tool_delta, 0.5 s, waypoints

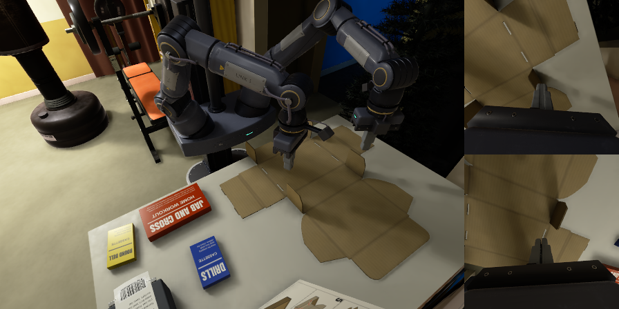R 118 504 470, 0 100 -5, -59 -4 -81, 1. L 354 507 531, -1 100 0, 100 1 -7, 0. Base. Camera 611, -6 69 72, 100 9 0

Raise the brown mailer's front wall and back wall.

R463414506496504455569 L496495503500500545564 B500500500
